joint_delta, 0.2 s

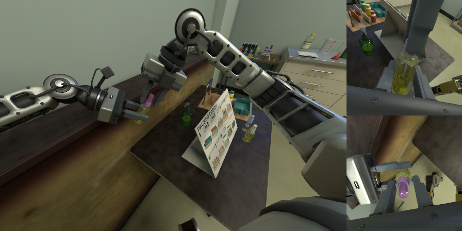R joints 76 36 -52 109 -86 91 -106, 425 -55 325, 10 51 -85, -4 -86 -52, 32. L joints 81 37 -80 99 -56 51 -52, 430 -32 276, -11 -85 -52, -99 15 -3, 32. Torso joints 396. Base. Head -19 41. Camera 120 -27 527, 71 -25 -66, -33 -95 0

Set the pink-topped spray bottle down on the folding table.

R499500501499504500501468 L500500500500500500500469 B500500500
